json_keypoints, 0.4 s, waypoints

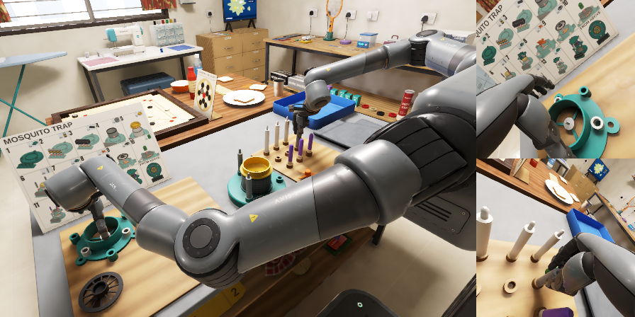R 594 -168 93, 1 0 -100, 86 -51 1, 11, tips 17 31 124, 25 59 125, 6 59 125, -13 40 66. L 617 600 78, -1 0 -100, -100 2 1, 96, tips 17 23 117, 30 -116 118, 6 -117 119, -19 -117 115. Base. Camera -22 574 598, 68 -48 -55, -60 -80 -4
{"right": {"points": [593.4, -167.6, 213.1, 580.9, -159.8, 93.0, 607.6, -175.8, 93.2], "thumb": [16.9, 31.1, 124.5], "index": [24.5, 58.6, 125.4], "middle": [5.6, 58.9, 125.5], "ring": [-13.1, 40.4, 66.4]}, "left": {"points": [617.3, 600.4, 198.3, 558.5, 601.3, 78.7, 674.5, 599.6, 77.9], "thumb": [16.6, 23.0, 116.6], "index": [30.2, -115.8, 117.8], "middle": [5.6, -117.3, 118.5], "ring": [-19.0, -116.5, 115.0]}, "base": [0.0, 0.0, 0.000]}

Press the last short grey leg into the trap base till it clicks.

{"right": {"points": [596.5, -154.4, 250.4, 588.8, -149.4, 130.4, 606.0, -159.7, 130.5], "thumb": [17.8, 44.6, 120.4], "index": [24.5, 53.6, 123.4], "middle": [5.6, 53.9, 122.5], "ring": [-13.1, 40.4, 63.3]}, "left": {"points": [617.4, 600.5, 198.1, 558.6, 601.4, 78.5, 674.6, 599.6, 77.8], "thumb": [16.6, 22.9, 116.0], "index": [29.7, -115.8, 118.1], "middle": [5.6, -117.4, 118.5], "ring": [-19.4, -116.5, 115.0]}}
